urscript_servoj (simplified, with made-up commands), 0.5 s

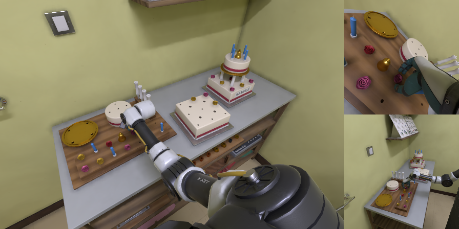R joints 31 7 69 13 -64 -11, 609 -275 60, 0 1 -100, 99 12 0, 39, tips 15 20 124, 24 74 126, 7 74 125, -10 40 66, -22 39 60. Torso joints 451. Base. Head -41 44. Camera 54 -58 717, 54 -47 -70, -66 -76 0
servoj([0.5435, 0.1257, 1.2109, 0.2252, -1.1223, -0.1841])
rq_move(151)
set_thumb([0.015, 0.020, 0.124])
set_index([0.024, 0.074, 0.126])
set_middle([0.007, 0.074, 0.125])
set_ring([-0.010, 0.040, 0.066])
set_little([-0.022, 0.039, 0.060])
set_torso([0.451])
set_base([0.000, 0.000, 0.0000])
set_head([-0.7150, 0.7664])

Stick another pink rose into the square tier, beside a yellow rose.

servoj([0.5376, 0.1225, 1.1920, 0.2208, -1.0932, -0.1899])
rq_move(168)
set_thumb([0.015, 0.025, 0.124])
set_index([0.024, 0.068, 0.126])
set_middle([0.007, 0.069, 0.125])
set_little([-0.021, 0.039, 0.060])
set_head([-0.7139, 0.7660])
